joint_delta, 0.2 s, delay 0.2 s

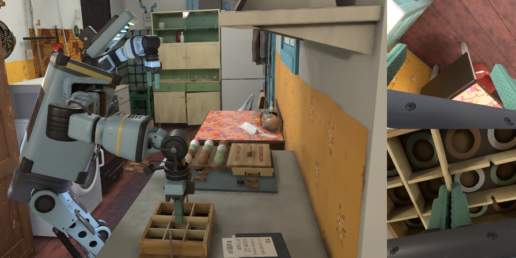R joints 107 117 -95 88 94 -78 3, 181 -737 53, 0 0 -100, 54 84 0, 3. L joints 139 40 -86 107 114 -102 71, 430 169 295, 0 0 -100, 0 100 0, 110. Torso joints 425. Base. Camera -148 -1580 540, 40 88 -25, 91 -42 -3

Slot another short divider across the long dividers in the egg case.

R499496480498500521501497 B500500500
